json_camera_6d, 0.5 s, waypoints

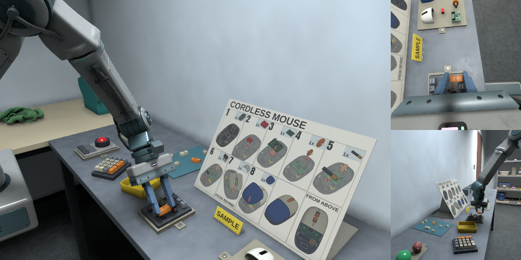R -80 192 705, 34 94 -3, -76 25 -60, 33. Camera 505, -1 -93 -38
{"arm": {"position": [-0.080, 0.192, 0.705], "rotation": [0.554, -0.225, -0.802, -0.761, 0.252, -0.597], "gripper": 0.033}}

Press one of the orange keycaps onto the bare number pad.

{"arm": {"position": [-0.082, 0.200, 0.709], "rotation": [0.555, -0.224, -0.801, -0.761, 0.251, -0.597], "gripper": 0.026}}
